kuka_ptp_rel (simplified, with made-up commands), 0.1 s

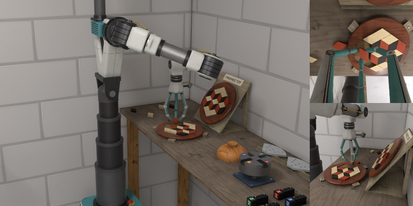R joints 68 39 -94 116 -114 82 19, 346 -72 851, 0 0 -100, -49 -87 0, 33, tips 0 -23 200, 20 11 199, -20 11 199. Torso joints 439. Base. Camera -618 -1912 1596, 40 87 -30, 91 -42 0

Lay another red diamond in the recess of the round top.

PTP_REL {A1 -0.54, A2 0.50, A3 0.12, A4 -0.54, A5 0.07, A6 -1.06, A7 -0.48}
GRIP(18.3)
SET_index({index_x -1.1, index_y 0.0, index_z 1.3})
